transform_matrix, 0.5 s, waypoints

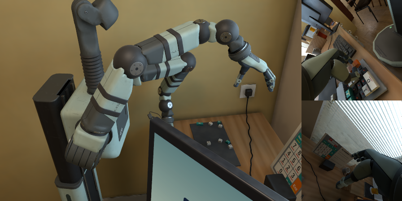R 562 15 564, 0 0 -100, 100 0 0, 81, tips 13 -10 103, 18 89 104, 3 90 105, -11 90 102. L 251 273 41, 1 1 -100, -24 97 0, 6, tips 15 -26 91, 15 -51 92, 6 -37 53, -8 -36 47. Base. Camera 402 -822 1065, -16 81 -56, 99 16 -6
right matrix: 0.000 1.000 -0.002 0.562 1.000 0.000 -0.002 0.015 -0.002 -0.002 -1.000 0.564; gripper: 0.081; thumb: 0.013 -0.010 0.103; index: 0.018 0.089 0.104; middle: 0.003 0.090 0.105; ring: -0.011 0.090 0.102
left matrix: -0.970 -0.245 0.007 0.251 -0.245 0.970 0.005 0.273 -0.008 0.004 -1.000 0.041; gripper: 0.006; thumb: 0.015 -0.026 0.091; index: 0.015 -0.051 0.092; middle: 0.006 -0.037 0.053; ring: -0.008 -0.036 0.047
base: 0.000 0.000 0.000

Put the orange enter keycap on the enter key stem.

right matrix: 0.000 1.000 -0.002 0.562 1.000 0.000 -0.003 0.015 -0.003 -0.002 -1.000 0.565
left matrix: -0.966 -0.258 0.006 0.251 -0.258 0.966 0.004 0.273 -0.007 0.002 -1.000 0.025; gripper: 0.000; thumb: 0.015 -0.032 0.088; index: 0.016 -0.045 0.089; ring: -0.008 -0.035 0.048
